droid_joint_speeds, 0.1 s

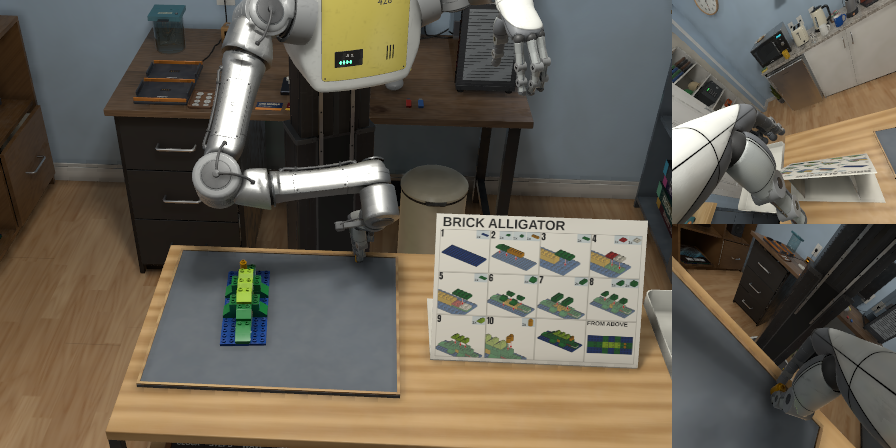R joints 38 36 -65 115 86 -95 -91, 363 -105 30, 0 0 -100, -99 16 0, 2, tips 16 36 134, 18 61 135, 7 48 76, -11 43 68. L joints 99 59 -61 126 79 -95 87, 578 98 552, 0 0 -100, -100 0 0, 104, tips 9 10 133, 25 -112 135, 6 -113 135, -11 -113 131. Torso joints 832. Base. Camera 1781 -711 1222, -76 29 -58, 36 93 1

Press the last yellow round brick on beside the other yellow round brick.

[0.06, 0.06, 0.08, 0.15, 0.12, -0.06, 0.11, 1.00, 0.000, 0.000, 0.000, 0.003, -0.012, 0.000, 0.000, 0.000, -0.012, 0.000, -0.001, -0.010, 0.00, 0.00, 0.00, 0.00, 0.00, 0.00, 0.00, 0.00, 0.000, 0.000, 0.000, 0.000, 0.000, 0.000, 0.000, 0.000, 0.000, 0.000, 0.000, 0.000, 0.000, 0.000, 0.000, 0.00]
